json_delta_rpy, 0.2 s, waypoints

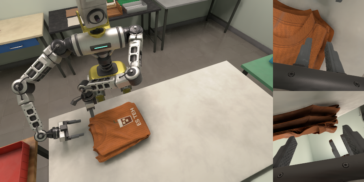R 373 -248 68, -14 92 -38, -99 -15 0, 90. L 316 -160 103, 28 -9 -96, -95 -18 -26, 26. Base. Camera 862 19 912, -61 14 -78, 27 96 -4

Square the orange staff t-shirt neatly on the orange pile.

{"left": {"position": {"x": 1.4, "y": 6.7, "z": 14.0}, "rotation": {"roll": -0.4, "pitch": 2.1, "yaw": 0.0}}, "base": {"forward": -0.2, "left": 0.0, "turn_left": 0.0}}
